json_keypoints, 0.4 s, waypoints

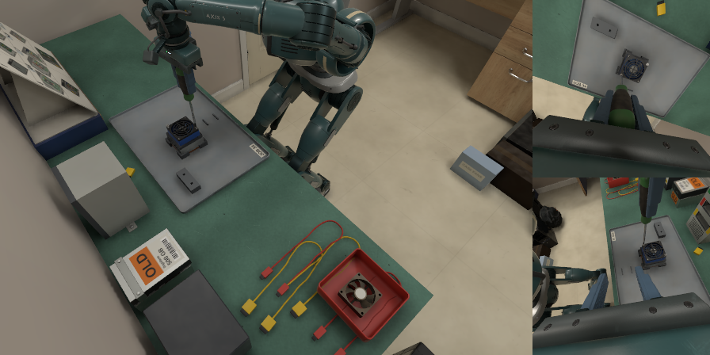R 415 -80 231, 0 71 -71, 100 0 1, 48. L 497 70 228, 1 -1 -100, 16 -99 1, 29. Base. Camera 774 722 778, -37 -44 -82, -76 65 -1
{"right": {"points": [414.9, -165.1, 315.4, 380.8, -80.3, 230.4, 449.2, -80.0, 230.8]}, "left": {"points": [496.1, 70.9, 347.8, 500.9, 46.1, 227.9, 493.1, 94.4, 227.6]}, "base": [0.0, 0.0, 0.000]}

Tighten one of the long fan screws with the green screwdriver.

{"right": {"points": [414.8, -165.2, 315.4, 380.7, -80.3, 230.5, 449.2, -80.0, 230.9]}, "left": {"points": [496.8, 70.3, 348.0, 507.3, 64.9, 228.2, 489.0, 73.6, 227.9]}, "base": [0.0, 0.1, 0.000]}
